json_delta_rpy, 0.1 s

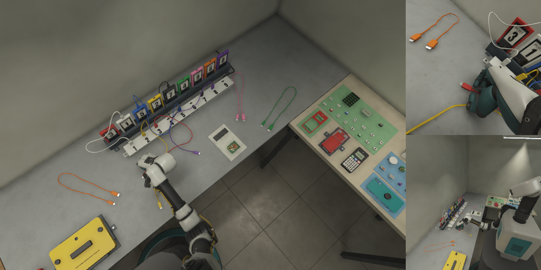R 478 -232 -5, -5 13 -99, 93 36 0, 8, tips 17 31 106, 18 63 108, 7 44 74, -10 41 66, -21 39 59. Base. Camera 101 -260 1143, 29 -24 -93, -62 -79 1

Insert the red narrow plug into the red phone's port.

{"arm": {"grip": 0.06, "thumb": {"thumb_x": 0.6, "thumb_y": 2.9, "thumb_z": 0.0}, "index": {"index_x": 0.1, "index_y": -2.7, "index_z": -0.2}}}
